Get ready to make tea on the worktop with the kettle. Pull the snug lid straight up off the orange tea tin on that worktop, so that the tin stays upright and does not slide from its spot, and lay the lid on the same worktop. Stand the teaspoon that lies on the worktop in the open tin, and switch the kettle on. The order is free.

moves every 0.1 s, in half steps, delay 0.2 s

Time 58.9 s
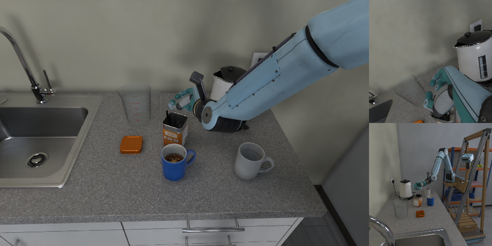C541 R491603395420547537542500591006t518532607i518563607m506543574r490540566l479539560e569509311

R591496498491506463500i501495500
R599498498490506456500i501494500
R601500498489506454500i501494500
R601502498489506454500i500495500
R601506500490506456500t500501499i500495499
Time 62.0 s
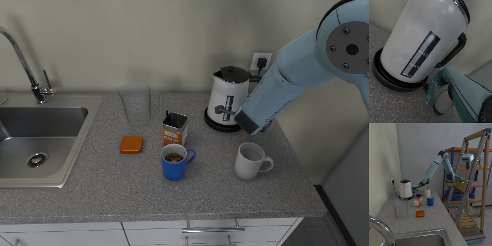C541 R561640407510597524541474588000t517539605i519551608m507543568r490541561l479540555e555519314

Ri501499499
hold
R500494498t501504499i501497499
R499480498t501506498i500495498m500501498r500501498l500500498
R500466498m500500497r500500497
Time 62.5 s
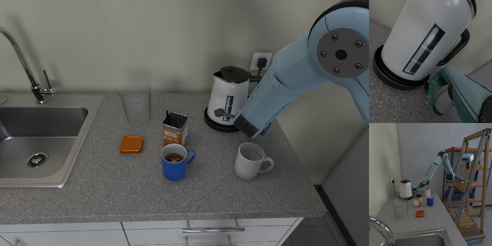C541 R562642407510597524541474588000t517539605i520551607m506543568r490541561l479540555e554521316

R500458498i501494497m500500497r500501497l500500498
R500468498t501506497m500500497r500501497l500501498
R500482498
Rt501506497m500501498l500501498
Rr499501499
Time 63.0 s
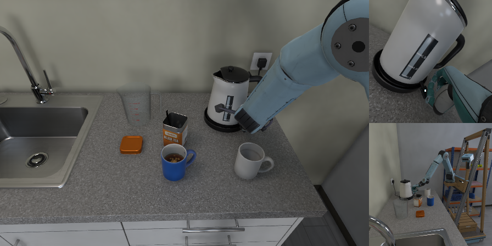C541 R561637407510597524541474588000t517540606i521550608m507544565r490542558l479541553e556518313

Rt501504499i499497498m500501498r499501498
Rt500501499i498499499m500500501r500501500l500500501
R497484489t501499500i499501499r500500501
R488462472t500494500i499506500m500499505r500499504l501498503
R482442456t500489501i498515500m500500506r500498507l500499504
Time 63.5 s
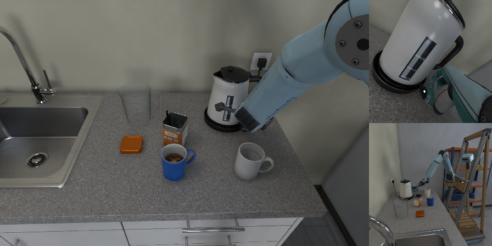C541 R561637407510597524541474588000t517540606i520551608m507545562r490543556l478542551e557517313

R476430447t500487501i498515500m500500506r500499505l500499505
R474426444t500491501m500500506l500499503
R475424442t500496500i499504500m500499505r500500502l500500502
R479436452i499501500r500500502l501500502e534460446
R489460469r500500502
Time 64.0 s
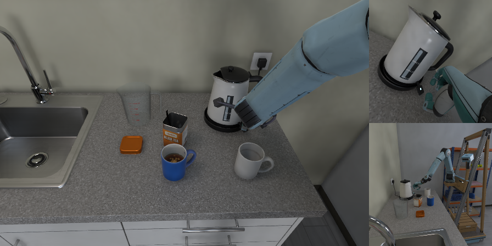C541 R558626399510597524541474588013t517527607i518566607m507544571r490541562l478540557e562509305

Rr500500502
Rt500501500r500499501l500499501
Rr500499501
hold
hold
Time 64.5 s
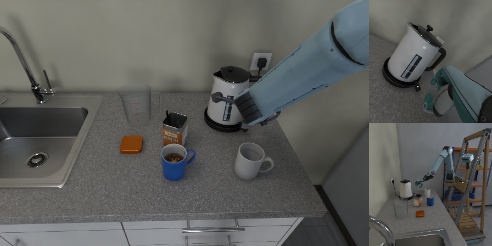C541 R555619393510597524541474588014t517526606i517567607m507543574r490541565l479540559e566504298

hold
hold
hold
hold
hold
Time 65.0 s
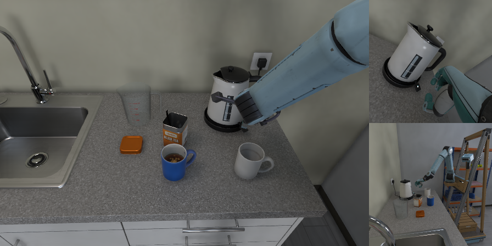C541 R555618393510597524541474588013t517527606i517567607m507543574r490540566l478539559e566504298

hold
hold
hold
hold
hold
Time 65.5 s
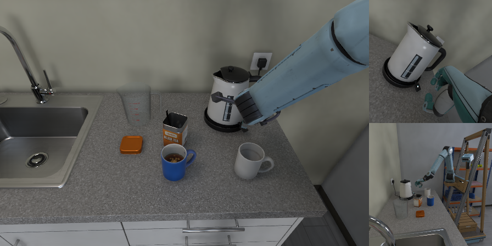C541 R555618393510597524541474588013t517527606i517567607m507543574r490540566l478539559e566504298

done
